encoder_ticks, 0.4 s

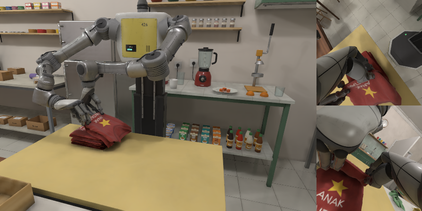R joints 34 50 -49 97 129 -45 -81, 536 -104 121, 1 58 -82, 1 82 58, 2, tips 16 38 135, 27 55 136, 8 58 138, -11 52 132. L joints 65 8 -85 102 62 -87 16, 415 -111 116, 1 61 -80, 1 80 61, 2, tips 16 -35 135, 25 -52 135, 5 -55 135, -11 -52 132. Torso joints 850. Base. Camera 1248 422 472, -92 -25 -31, -26 96 2
2430,2622,1486,3154,3520,1537,1122,2,16,38,135,27,55,136,8,58,138,-11,52,132,2793,2142,1085,3208,2757,1056,2231,2,16,-35,135,25,-52,135,5,-55,135,-11,-52,132,850,0,0,2048

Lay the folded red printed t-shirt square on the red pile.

2401,2617,1526,3113,3551,1482,1070,0,21,73,119,20,34,126,6,43,130,-11,51,132,2802,2092,1077,3143,2767,1050,2223,0,21,-73,119,20,-33,126,6,-45,130,-11,-51,131,850,0,0,2048
